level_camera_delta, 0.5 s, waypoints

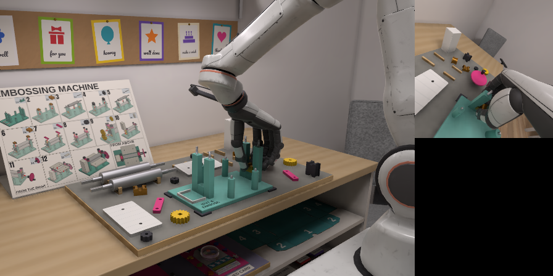R 122 341 977, 2 100 1, 77 -3 64, 19, tips 21 48 176, 30 87 178, 6 88 177, -18 84 173, -39 87 155. Base. Camera 415, 0 27 96, 100 -2 0

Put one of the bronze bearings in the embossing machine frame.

R500500500500500500510t500494500i500505500m500503500r500507500l500507500
